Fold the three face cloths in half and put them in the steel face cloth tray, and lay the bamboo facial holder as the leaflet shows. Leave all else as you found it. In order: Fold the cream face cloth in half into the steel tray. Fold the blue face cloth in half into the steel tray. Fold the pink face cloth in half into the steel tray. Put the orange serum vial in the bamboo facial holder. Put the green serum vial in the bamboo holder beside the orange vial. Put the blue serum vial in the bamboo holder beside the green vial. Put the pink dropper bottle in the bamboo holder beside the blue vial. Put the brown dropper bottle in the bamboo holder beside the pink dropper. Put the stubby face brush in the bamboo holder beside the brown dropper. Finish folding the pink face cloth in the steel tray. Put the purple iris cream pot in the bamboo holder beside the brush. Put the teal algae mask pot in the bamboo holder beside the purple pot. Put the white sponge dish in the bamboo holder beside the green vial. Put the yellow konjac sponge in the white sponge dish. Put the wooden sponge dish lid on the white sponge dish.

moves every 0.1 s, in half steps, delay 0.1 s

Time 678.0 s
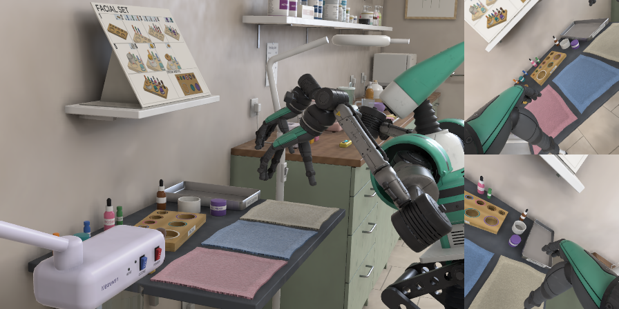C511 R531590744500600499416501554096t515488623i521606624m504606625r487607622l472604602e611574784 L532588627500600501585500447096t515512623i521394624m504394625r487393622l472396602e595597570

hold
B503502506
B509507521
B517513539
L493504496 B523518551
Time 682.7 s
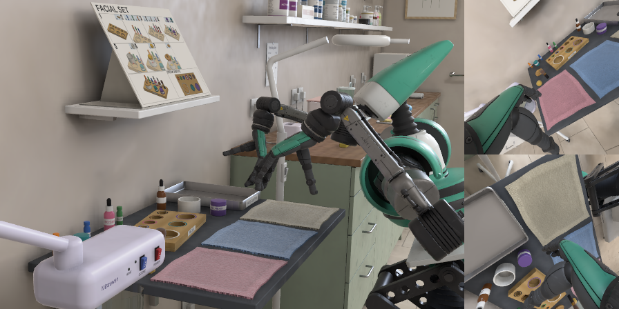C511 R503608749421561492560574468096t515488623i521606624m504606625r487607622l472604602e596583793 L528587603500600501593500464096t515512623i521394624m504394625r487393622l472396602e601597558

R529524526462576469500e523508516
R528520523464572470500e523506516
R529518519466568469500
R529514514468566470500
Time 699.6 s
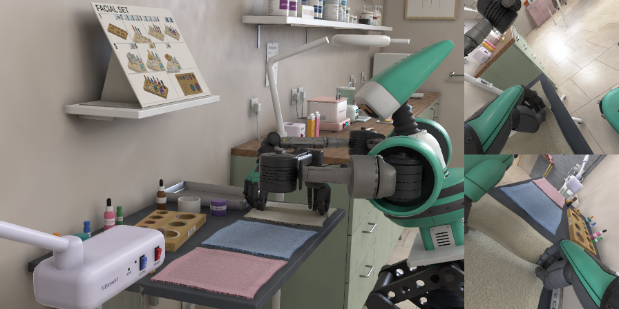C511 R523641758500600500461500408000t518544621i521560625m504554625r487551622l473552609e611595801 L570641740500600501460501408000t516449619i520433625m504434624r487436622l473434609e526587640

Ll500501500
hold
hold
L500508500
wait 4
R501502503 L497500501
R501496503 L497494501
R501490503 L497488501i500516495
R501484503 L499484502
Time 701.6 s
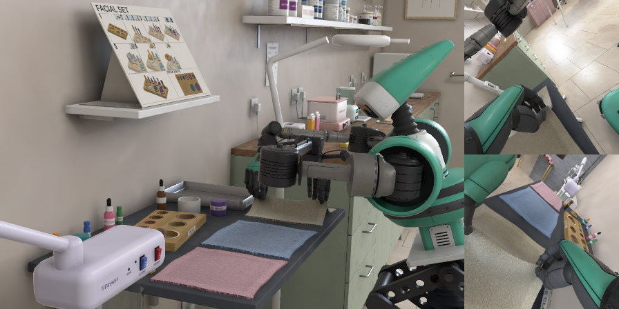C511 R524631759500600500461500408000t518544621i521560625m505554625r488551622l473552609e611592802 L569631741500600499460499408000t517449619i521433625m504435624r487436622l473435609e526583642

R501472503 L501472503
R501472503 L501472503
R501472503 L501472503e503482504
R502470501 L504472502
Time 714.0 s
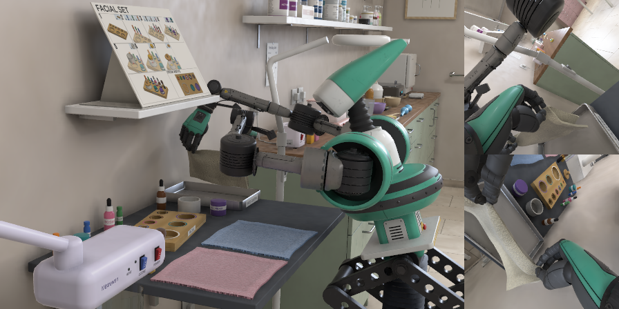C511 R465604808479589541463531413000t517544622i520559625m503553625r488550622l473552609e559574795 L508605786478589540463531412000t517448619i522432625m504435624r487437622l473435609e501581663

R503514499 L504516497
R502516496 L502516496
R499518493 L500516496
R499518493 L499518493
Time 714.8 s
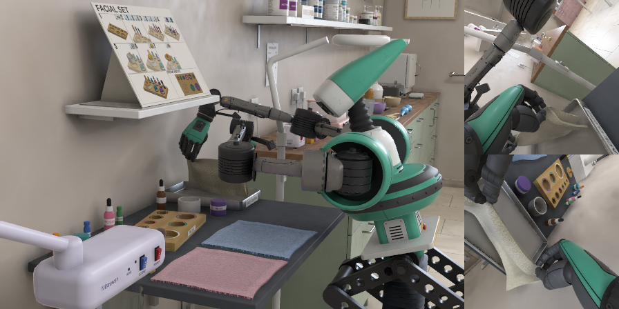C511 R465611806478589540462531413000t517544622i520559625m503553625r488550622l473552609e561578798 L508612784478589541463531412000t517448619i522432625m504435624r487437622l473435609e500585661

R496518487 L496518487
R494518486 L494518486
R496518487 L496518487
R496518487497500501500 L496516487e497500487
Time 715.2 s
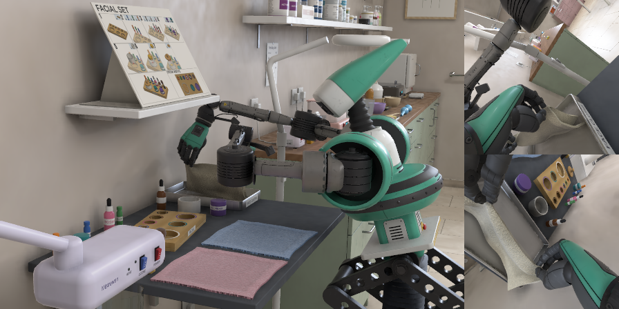C511 R464614804478589540462530413000t517544622i520559625m503553625r488550622l473552609e561580798 L507616781478589540463530412000t517448619i522432625m504435624r487437622l473435609e500587658

R496518487 L496516487497500501500
R494516486 L496516487
R494518486 L494518486
R494518486499500502500 L492516485
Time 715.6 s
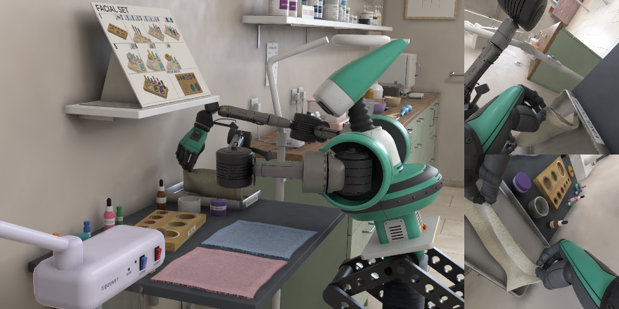C511 R462618801478589539462529412000t517544622i520559625m503554625r488550622l473552609e561582798 L506620778477589539463529412000t517448619i522432625m504435624r487437622l473435609e499588655

R494516486497500501500 L495516484497500501500
R494514486497500501500 L495514484
R495514484497500501500 L495514484497500501500
R495514484496500503500 L495514484497500501500
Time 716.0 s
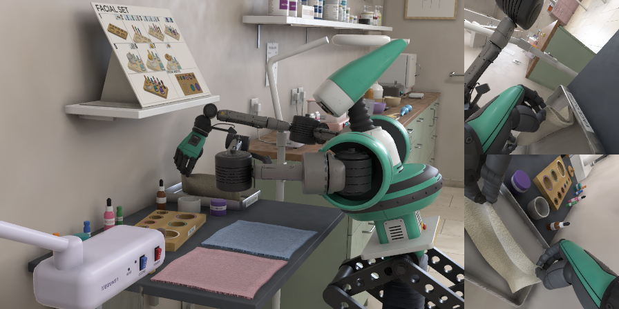C511 R461623797477590538462528412000t517544622i520559625m503554625r488550622l473552609e560584798 L504623775477590538463528412000t517448619i522432625m504435624r487437622l473435609e499589652

R494514486 L494514486496500503500
R494512486497500501500 L494514486496500503500
R494512486497500501500 L496512487497500501500
R496512487 L496512487497500501500
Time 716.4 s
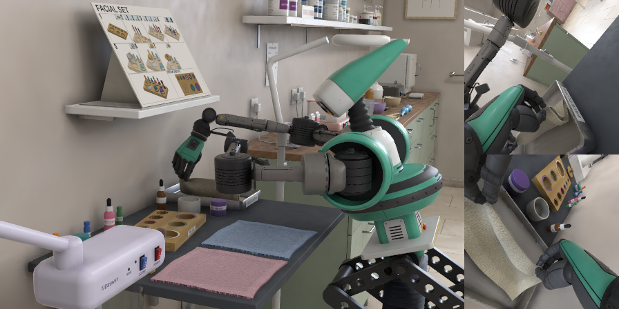C511 R460626794477590536462525411000t517544622i520559625m503554625r488550622l473552609e559585797 L503627772476590536462525411000t517448619i522432625m504435624r487437622l473435609e498590650

R496512487497500501500 L496512487497502501500
R496512487496500503500 L496512487497500501500
R496512487 L496510487497500501500
R496510489 L495510488497500501500
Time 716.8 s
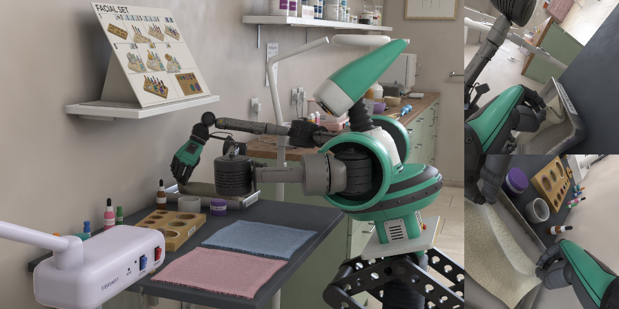C511 R458629791476591534461523411000t517544622i520559625m503554625r488550622l473552609e559587797 L502629769475591534462523411000t517448619i522432625m504435624r487437622l473435609e498591648

R495508488497500501500 L496508489497500501500
R496508489 L496508489
R497508492 L496508489497500501500
R497508492499500502500 L497508492
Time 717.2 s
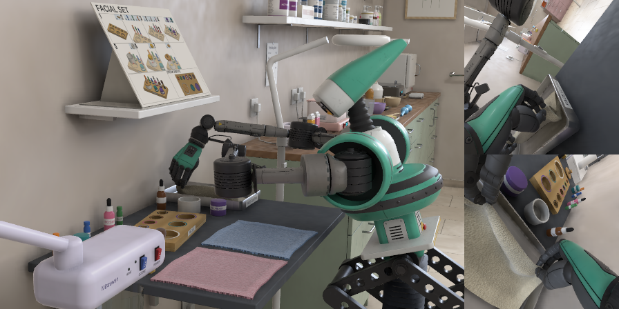C511 R457631789475591533461522410000t517544622i520559625m503554625r488550622l473552609e559588796 L501632766475591533462522410000t517448619i522432625m504435624r487437622l473435609e498592646

R497506492 L499506493
hold
R498500499 L499500497
hold
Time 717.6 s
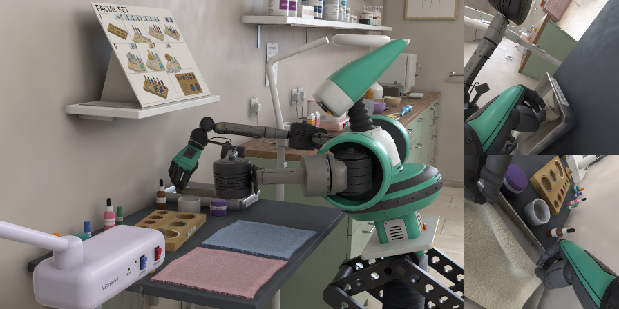C511 R457632788475591532461521410000t517544622i520559625m503554625r488550622l473552609e558589796 L500633765475591532462521410000t517448619i522432625m504435624r487437622l473435609e498592645

hold
hold
R501500498497500501500 L501498498499500502500
R500500496 L498500495496500503500
R500500496495500502500 L497500492495500502500
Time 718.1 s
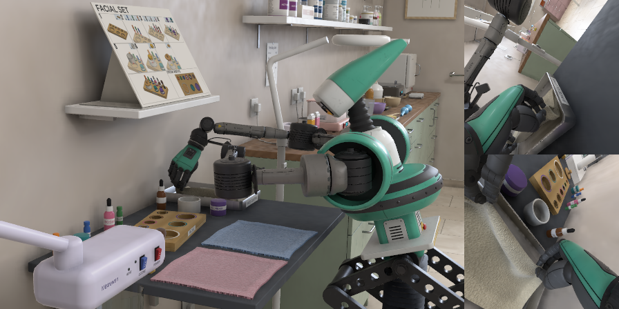C511 R457632787474591531461520410000t517544622i520559625m503554625r488550622l473552609e558589796 L500633765474591532461520410000t517448619i522432625m504435624r487437622l473435609e498592645

R498500495495498502500 L496500489495500502500
R500502496495498502500 L496500489495500502500
R501502494495500502500 L495500488495500502500
R500502496495502502500 L495500488495500502500e500488496
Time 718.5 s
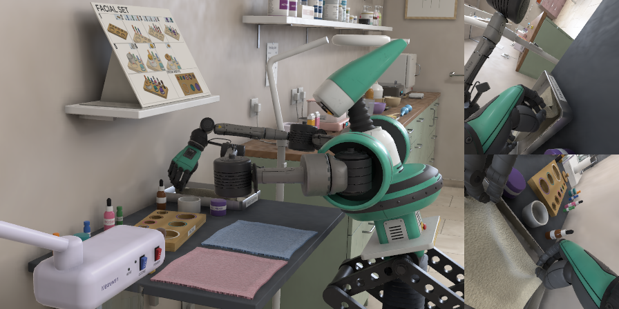C511 R456632786473592528462516409000t517544622i520559625m503554625r488550622l473552609e558590796 L499633763473592528461516409000t517448619i522432625m504435624r487437622l473435609e498591644

R498502495495500502500 L496500489496500503500
R498500495496500503500 L497500492496500503500
R500500496496500503500 L497500492
L498500495497500501500
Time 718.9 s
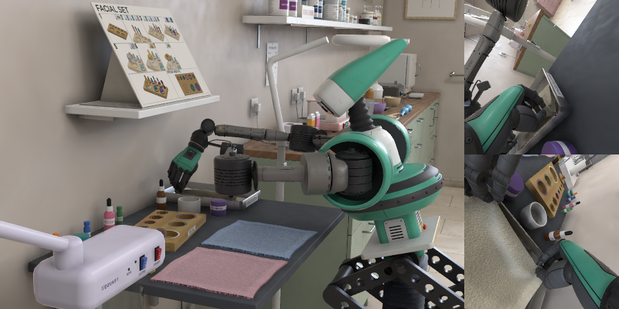C511 R456633785472593525461513409000t517544622i520559625m503554625r488550622l473552609e559591796 L498633761472592526461513409000t517448619i522432625m504435624r487437622l473435609e498590643

R500500500
L502498501
hold
hold
hold
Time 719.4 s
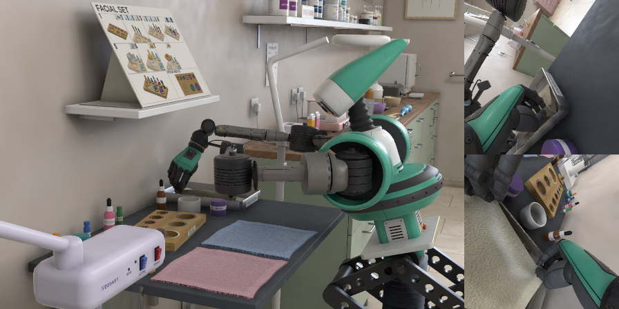C511 R456633785471593524461512409000t517544622i520559625m503554626r488550622l473552609e559591797 L498633760471593524461512409000t517448619i522432625m504435624r487437622l473435609e498589643

Rt502520490i500484494m501492496r500502500l499501500 Lt501488493i499515495l500499500
Rt500506497i501493497m501500498r500508501l499507501 Lt499503501i499508498m500501500r500497500l500496500
Rt498489502i501504500m501510500r500514501l499512500 Lt498522505i499500500m500496501r500493500l500493500
Rt498483503i501507500m501511500r500515500l500514500 Lt498528505i500497500m500494501r500493500l500493500
Rt497481503i500508500m500512500l500509499 Lt499526504
Rt499490501i500504500m500506500l500505500 Lt500521502
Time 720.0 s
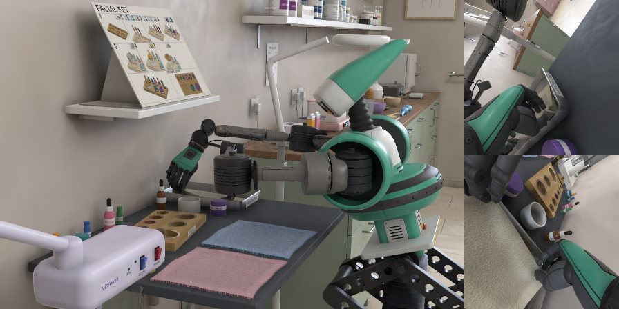C511 R456633785471593524461512409012t516536623i521563625m504562625r487563622l472564609e559591797 L498633760471593525461512409015t515462622i521433625m504432625r487431622l473429609e498589643

Rt500497500m500502500l500502500 Lt500517502
Lt501516501
Rt500501500m500499500 Lt501515502
hold
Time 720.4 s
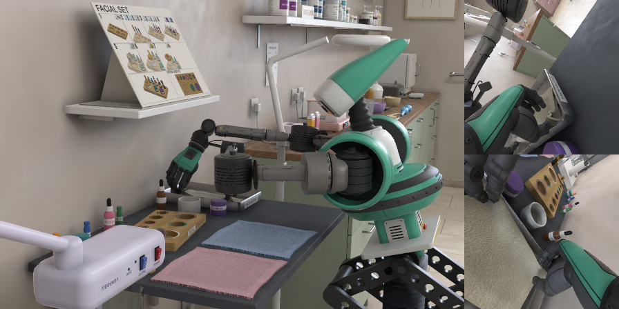C511 R456633785471593524461512409026t515526624i521567625m504568625r487568622l472569609e559591797 L498633761471593525461512409029t514473623i521430625m504429625r487429622l472427609e498589644

Lt501513502
hold
Lt502511501
Lt502511501
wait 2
Lt502510501
hold
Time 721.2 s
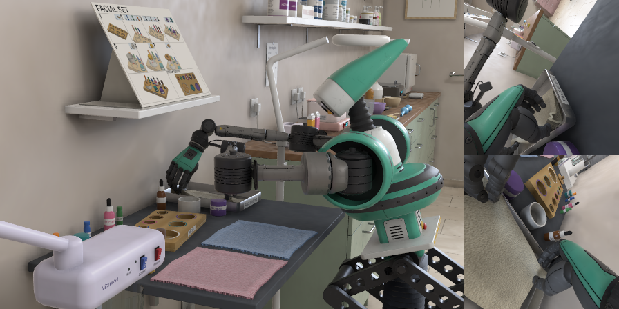C511 R456633785471593524461512409025t515527624i521567625m504567625r487568622l472569609e559591797 L498632761471593525461512409033t514478624i521430625m504429625r487429622l472427609e498589644

hold
R501492498 L496500496t503510501
R501482498 L496490498
R502474496 L498480499t502508501
R504470496 L504472500t501503501
R511468496 L510468498t499494500
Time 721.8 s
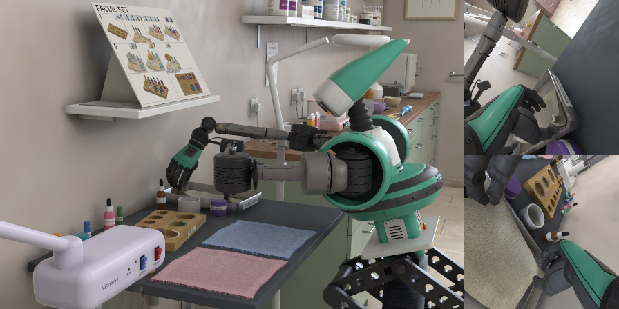C511 R456631785471593524461512409025t515527624i521567625m504567625r487568622l472569609e559590797 L498631760471593524461512409040t517484625i521430625m504429625r487429622l472427609e498588644

R513470496 L513468497t498491499
R517470493 L516468495
R520470492 L520470492t499496499
R521470490 L522472491
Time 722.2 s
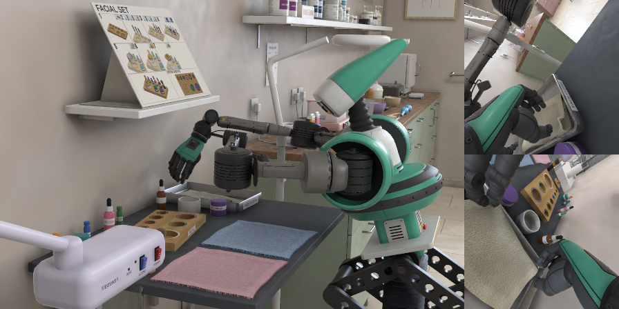C511 R459624783471593524461512409025t515527624i521567625m504567625r487568622l472569609e561588799 L500624760471593524461512409034t515479625i521430625m504429625r487429622l472427609e498585643

R520472492 L522472491e501480494
R517474493 L520474492e501480494
R517476493 L518476491
R514478494 L515480492
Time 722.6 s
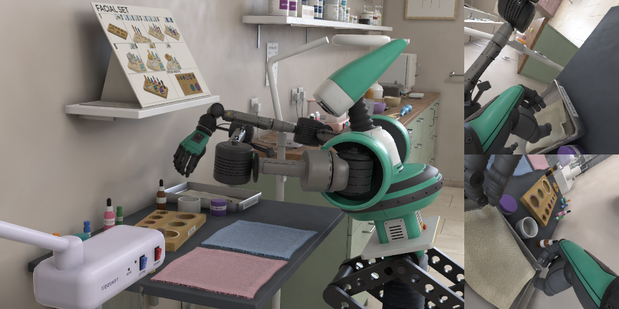C511 R463618782471593524461512409025t515527624i521567625m504567625r487568622l472569609e564586802 L505618758471593525461512409033t515477624i521430625m504429625r487429622l472427609e498582642

R512482495 L512482495
L508488497
hold
hold
